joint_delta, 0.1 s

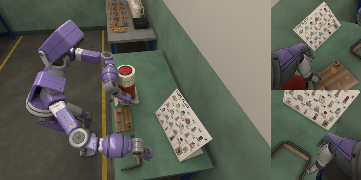R joints 81 59 -55 56 77 -67 -12, 535 -492 119, -34 -2 -94, 94 7 -34, 60, tips 15 -4 124, 15 97 126, 7 44 74, -10 40 66. L joints 104 -2 -89 91 45 -92 89, 475 -153 205, -7 1 -100, -100 5 7, 29, tips 16 -17 107, 16 -77 108, 6 -44 74, -10 -40 66. Torso joints 428. Base. Camera 448 -817 1122, 10 66 -75, 99 -14 0

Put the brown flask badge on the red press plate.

R499498500486500504492499t499500500i500500500m500500499r500500500 L436460463429426520552499t500500500i500500500m500500500r500500500 B500500500
